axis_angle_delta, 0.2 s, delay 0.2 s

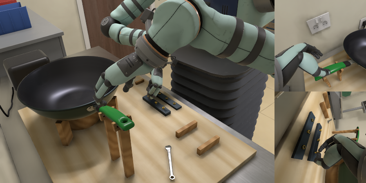R 352 -55 890, 41 -29 -86, 59 81 0, 0, tips 15 30 90, 16 47 92, 5 37 55. L 603 122 1114, -5 -45 -89, -99 11 0, 46, tips 12 -10 105, 18 -69 105, 3 -69 105. Base. Camera 832 484 1397, -52 -65 -56, -75 66 -7

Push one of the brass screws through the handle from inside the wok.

right position: 2.1 1.2 3.9; rotation: 0.94 -0.28 -0.18 7.4; gripper: 0.1; thumb: 0.0 0.2 -0.1; index: 0.0 -0.3 -0.1; middle: 0.0 0.0 0.1
left position: 0.0 0.0 0.0; gripper: 4.6; thumb: 0.0 0.1 0.0; index: 0.0 0.0 0.0; middle: 0.0 0.0 0.0
base: 0.0 0.0 0.0
